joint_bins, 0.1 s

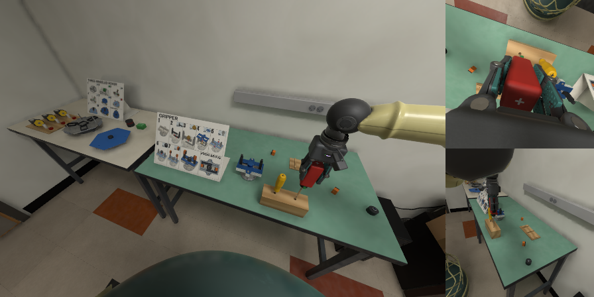R joints 130 54 62 131 109 79 -105, 538 -193 243, 2 0 -100, 9 100 0, 42. Torso joints 603. Base. Camera 132 21 659, 72 20 -66, 26 -97 0

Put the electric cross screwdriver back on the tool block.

127 128 127 128 127 127 128 73 128 128 128 128
